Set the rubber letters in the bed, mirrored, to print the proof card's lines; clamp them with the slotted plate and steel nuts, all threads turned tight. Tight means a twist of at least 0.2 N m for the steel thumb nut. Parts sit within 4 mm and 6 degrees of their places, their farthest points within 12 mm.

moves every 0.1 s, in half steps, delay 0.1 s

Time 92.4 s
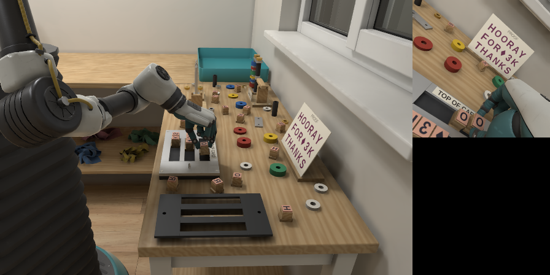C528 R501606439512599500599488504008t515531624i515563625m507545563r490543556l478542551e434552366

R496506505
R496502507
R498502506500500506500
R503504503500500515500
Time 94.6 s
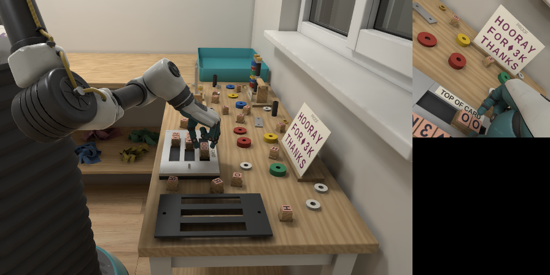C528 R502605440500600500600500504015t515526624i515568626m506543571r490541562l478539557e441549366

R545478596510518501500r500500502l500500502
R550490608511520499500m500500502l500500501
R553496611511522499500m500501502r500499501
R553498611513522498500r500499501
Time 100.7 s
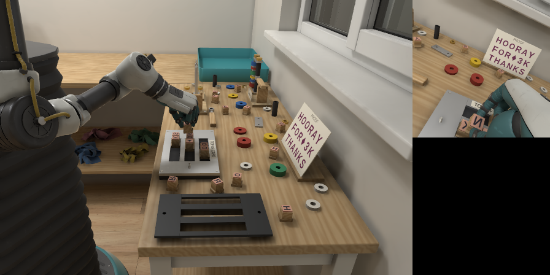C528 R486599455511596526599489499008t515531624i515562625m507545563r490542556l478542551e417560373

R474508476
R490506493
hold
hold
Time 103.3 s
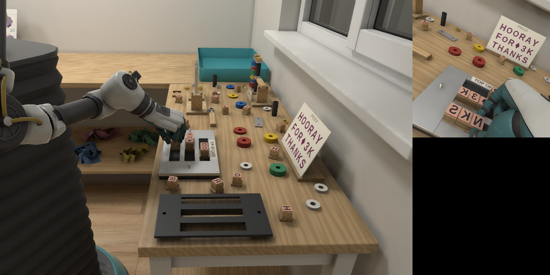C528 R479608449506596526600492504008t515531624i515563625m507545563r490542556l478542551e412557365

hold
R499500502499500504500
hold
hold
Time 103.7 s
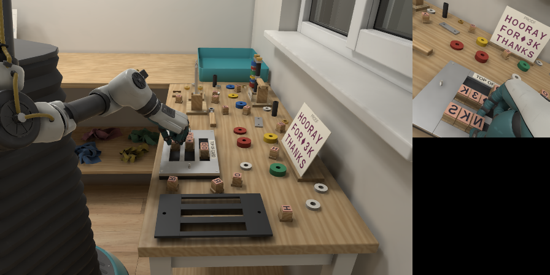C528 R480609449499597526600500505008t515531624i515562625m507545563r490542556l478542551e417556365

hold
Rt501507498i501493498
Rt500501500i500500501
Rt500498500i500502500
Rt500496500i500504500
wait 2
Ri500502500m500499504r500499502l500498502
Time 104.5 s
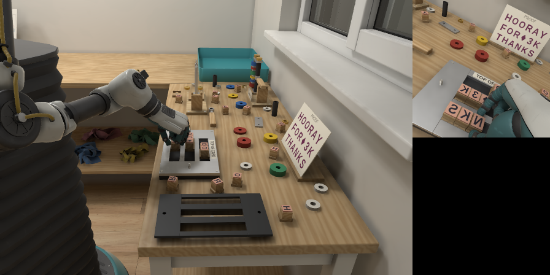C528 R480610449499597525600500504014t515527624i515566626m507545563r490542556l478542551e417556365

hold
R501488504l500500501
R501470504r500500502l501500501
R520460502496492499500m500500502l501500502
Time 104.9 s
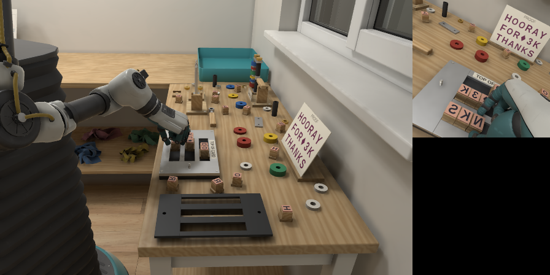C528 R480609449499597525600500504015t515526624i515568626m507544567r490541558l478540553e417556365

R554462501488478499500r500498503l501498503
R591472502482464497500m500500502r500498503l501498503
R612484501476456495500m499500502r500498503l501498503
R621492500475452493500r500500502l500500502
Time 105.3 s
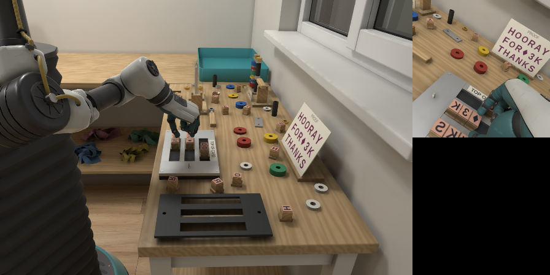C528 R490602449497598519598500518015t515526624i515568626m507544568r490540561l479539555e437547360

R620494502476452491500m500500502r500500502l500500502
R620494502477452487500m500500502r500500502
R619494499477452485500m500500502r500500502l501500502
R617496499480452484500m500500502
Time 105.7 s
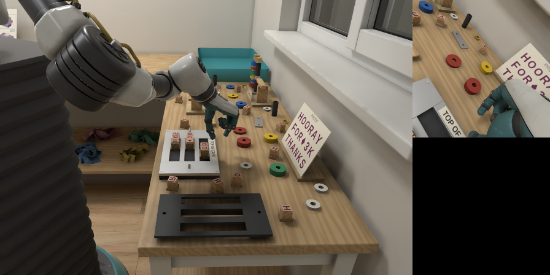C528 R515602448499600501587500550015t515526624i515568626m506544571r490539564l478538558e460532364

R609498497482454484500m500500502r500501501l500501501
R605498497484456483500m500500502r500501501
R597498497487458482500m500500502
R582502499488464484500
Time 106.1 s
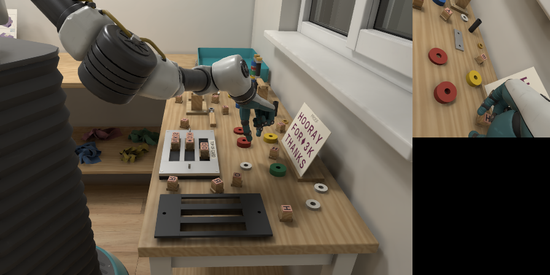C528 R539602447512599490566500575015t515526624i515568626m506543573r490540566l478539559e466534374

R554506499491476487500
R527508500496486493500
hold
R500498500
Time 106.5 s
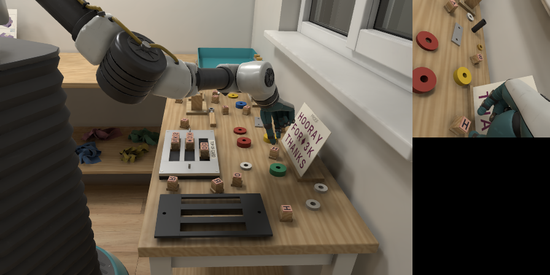C528 R552603446522597487551500586015t515526624i515568626m506543574r490540566l478539559e468538384

hold
hold
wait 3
R496496499
hold
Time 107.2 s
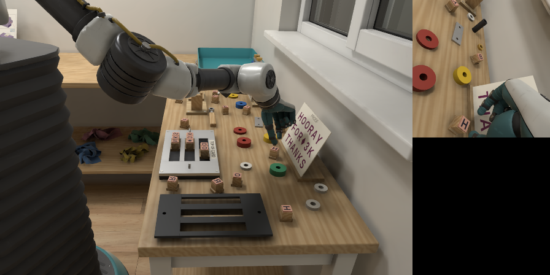C528 R553603446523597487550500586015t515526624i515568626m506543574r490540566l478539559e468538384

hold
R496496501
hold
hold
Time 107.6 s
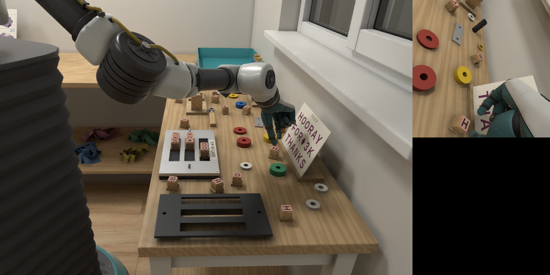C528 R552603446522597487550500586015t515526624i515568626m506543574r490540566l478539559e468538384

R498504501498500499500
R498516501
R497528503
R497532503
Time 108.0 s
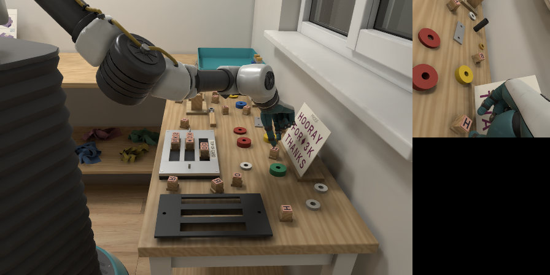C528 R552605446522597487550500586015t515526624i515568626m506543574r490540566l478539559e467539385

R498528501
R498518501
R498508501
hold
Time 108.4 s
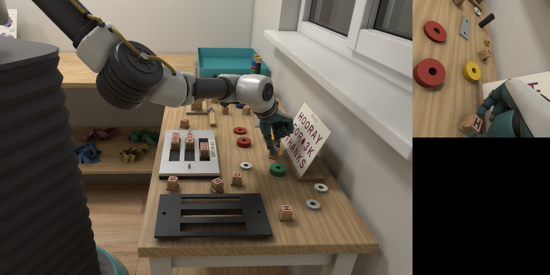C528 R552611447522597487550500586015t515526624i515568626m506543574r490540566l478539559e466543389

hold
Rt500503501i500496500
Rt500504500i500494500
Rt500504500
Rt500505500i500494500
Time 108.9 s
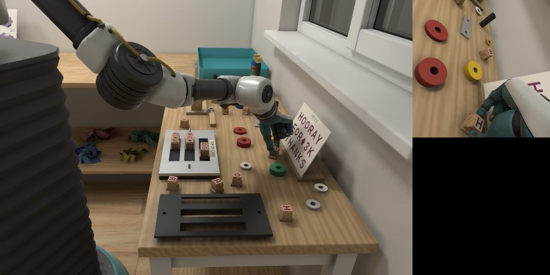C528 R552612447523596487550500586011t515528625i515565626m506543574r490540566l478539559e465543389

Rt500502499i500497499
Rt501507498i501492497m500500498r500500499l501500499
Rt501513496i502487495m500500497r500500497l501500497
Rt501515496i502486496
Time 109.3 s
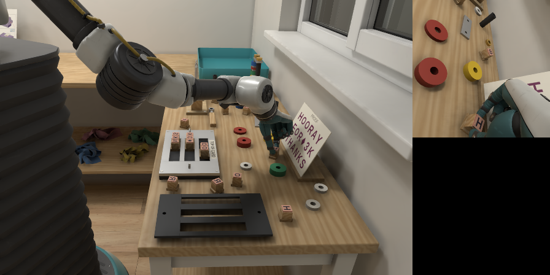C528 R552612447523596487550500586009t515529624i515562625m506544573r490540565l479539559e465543389

Ri502487496m500500497r500500497
Rm500500497r500500497l501501497
Rt502514496m500500497
R496482501m500500497r500500497
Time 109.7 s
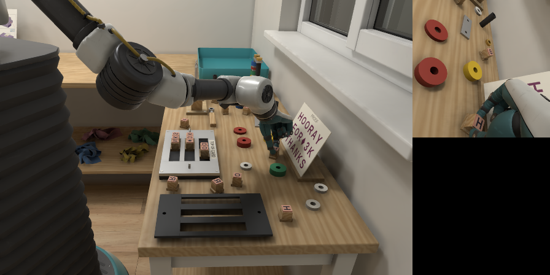C528 R552612447523596487550500586008t515530624i515562625m507544570r490540561l479540555e465543389

R496464499500498500500m500500497r500501497l500500498
R497442497500480500500
R493434496502458501500m500500497r500501497l500500498
R485446494502442499500
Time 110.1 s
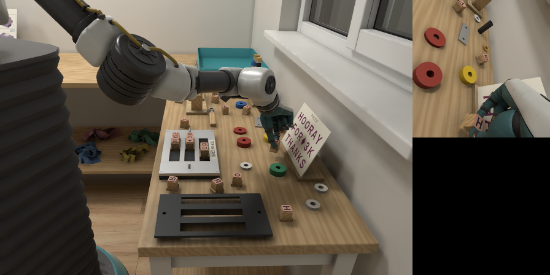C528 R552604446524596489543500590008t515530624i515562625m507544566r490541558l479540553e468539385

R479470492504438499500
R477488493504438501500t501514496m500501498r499501499l500501499
R473492492504434501500
R465492492504430501500
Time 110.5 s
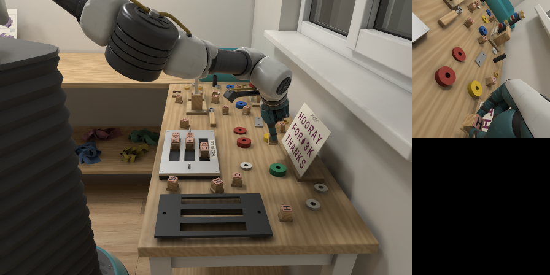C528 R549600445526597502501498600008t515530624i515562625m507545564r490542557l479541551e474526379

R456494487506426502500r500502499l500501499
R442494483505416504500
R427496479505408504500
R413496477505404506500
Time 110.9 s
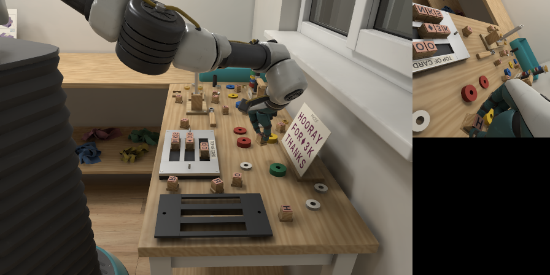C528 R539599443520596518449495586008t515530624i515562625m507545563r490543556l478542550e477524383

R402496473505404506500
R394496471502406507500
R388496469500410506500
R396498472500422506500
